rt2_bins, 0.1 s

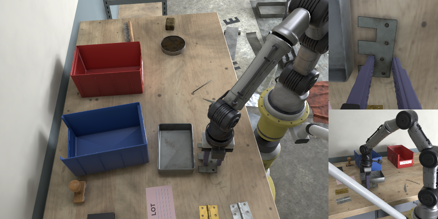R 304 224 29, 0 0 -100, -99 12 0, 28. Camera 445 565 775, -1 -59 -81, -100 7 -3

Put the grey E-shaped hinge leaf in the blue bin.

0 128 128 130 128 128 128 255
